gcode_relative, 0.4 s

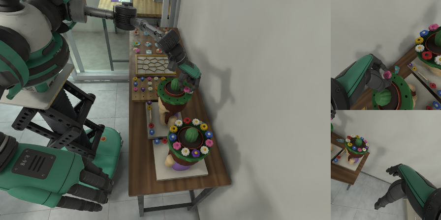R 368 -462 454, 0 0 -100, 100 0 0, 96, tips 15 -12 123, 21 106 124, 4 106 125, -13 107 122, -28 104 102. L 621 -13 305, -1 0 -100, -100 -1 1, 12, tips 15 -27 124, 16 -64 125, 6 -45 62, -10 -42 56, -22 -42 51. Base. Camera 510 -557 814, 4 63 -77, 99 6 10

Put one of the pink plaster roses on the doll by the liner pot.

T2 G91 G1 X-0.4 Y-0.2 Z-6.8 A0.0 B0.0 C0.0 S0.0
